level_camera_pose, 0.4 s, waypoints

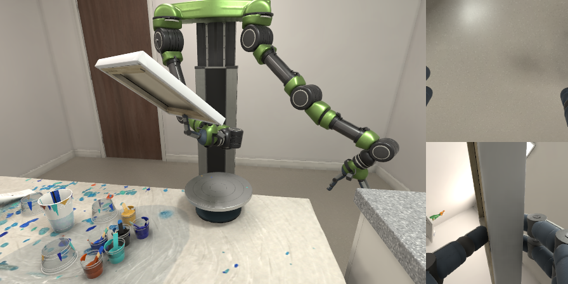R -86 165 750, -56 -76 -32, 57 -64 52, 18, tips 0 -15 142, 12 20 148, -12 20 147. L 548 517 782, -2 100 1, -64 -2 76, 126, tips 0 75 145, 12 -74 147, -12 -74 147. Camera 1182, 0 34 94, 100 1 0
R479541437444424468557436552018t500500500i500500500m500500500 L637629446498600501436498576126t500500500i500500500m500500500

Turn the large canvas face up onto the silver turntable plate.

R489553433446441440531420551003t500522490i500475489m500475489
